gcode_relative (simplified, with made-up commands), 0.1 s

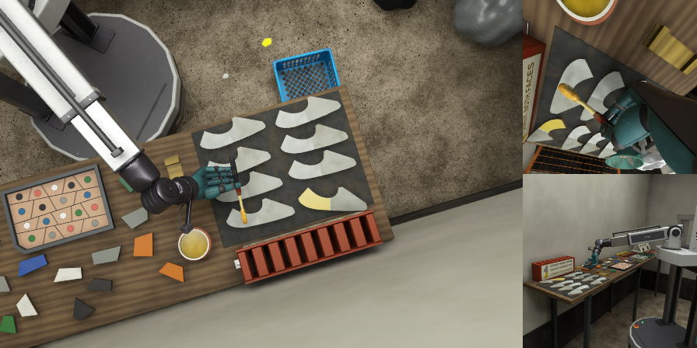R 709 -134 893, 78 56 -27, -34 2 -94, 6, tips 15 36 122, 21 58 122, 4 56 123, -12 54 118, -27 53 107. Base. Camera 809 -178 2144, -4 8 -100, 90 44 0

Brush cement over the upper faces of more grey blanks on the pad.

G91 G1 X-15.0 Y-19.7 Z2.9 A0.0 B-0.1 C-0.5 S0.0
